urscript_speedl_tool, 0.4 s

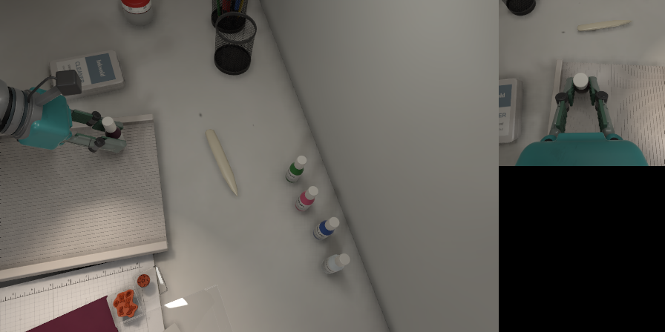R -167 512 285, 67 71 21, 30 0 -95, 24. Camera 571, 12 90 43, 99 -13 0

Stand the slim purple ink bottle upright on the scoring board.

speedl(in_tool([-0.014, 0.001, 0.012, 0.00, 0.00, 0.00]), a=5)
rq_move(202)
